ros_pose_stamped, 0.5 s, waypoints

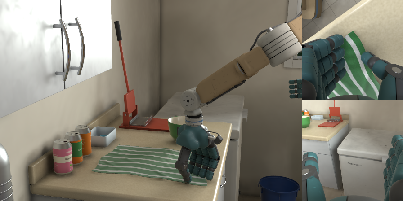R 595 -352 1037, 52 84 -13, 85 -53 -2, 156, tips 0 -96 181, 43 93 184, 14 93 184, -14 93 184, -43 93 184. L 160 691 946, 0 -3 -100, -24 97 -3, 36, tips 0 33 180, 43 -29 183, 14 -29 183, -14 -29 183, -43 -29 183. Camera -901 1495 1521, 84 -50 -23, -51 -86 0
right_pose: {position: {x: 0.5951, y: -0.3522, z: 1.0372}, orientation: {x: -0.659, y: -0.360, z: -0.574, w: 0.327}}
right_gripper: {position: 0.1564}
right_thumb: {thumb_x: 0.0000, thumb_y: -0.0958, thumb_z: 0.1806}
right_index: {index_x: 0.0427, index_y: 0.0929, index_z: 0.1837}
right_middle: {middle_x: 0.0142, middle_y: 0.0929, middle_z: 0.1837}
right_ring: {ring_x: -0.0142, ring_y: 0.0929, ring_z: 0.1837}
right_little: {little_x: -0.0427, little_y: 0.0929, little_z: 0.1837}
left_pose: {position: {x: 0.1602, y: 0.6905, z: 0.9464}, orientation: {x: 0.120, y: -0.993, z: 0.014, w: 0.003}}
left_gripper: {position: 0.0363}
left_thumb: {thumb_x: 0.0000, thumb_y: 0.0331, thumb_z: 0.1802}
left_index: {index_x: 0.0427, index_y: -0.0290, index_z: 0.1833}
left_middle: {middle_x: 0.0142, middle_y: -0.0290, middle_z: 0.1833}
left_ring: {ring_x: -0.0142, ring_y: -0.0290, ring_z: 0.1833}
left_little: {little_x: -0.0427, little_y: -0.0290, little_z: 0.1833}

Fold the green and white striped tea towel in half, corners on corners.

right_pose: {position: {x: 0.5953, y: -0.3514, z: 1.0371}, orientation: {x: -0.658, y: -0.360, z: -0.575, w: 0.327}}
left_pose: {position: {x: 0.1588, y: 0.6910, z: 0.9474}, orientation: {x: 0.120, y: -0.993, z: 0.014, w: 0.003}}
left_gripper: {position: 0.0357}
left_thumb: {thumb_x: 0.0000, thumb_y: 0.0327, thumb_z: 0.1799}
left_index: {index_x: 0.0427, index_y: -0.0291, index_z: 0.1833}
left_middle: {middle_x: 0.0142, middle_y: -0.0291, middle_z: 0.1833}
left_ring: {ring_x: -0.0142, ring_y: -0.0291, ring_z: 0.1833}
left_little: {little_x: -0.0427, little_y: -0.0291, little_z: 0.1833}
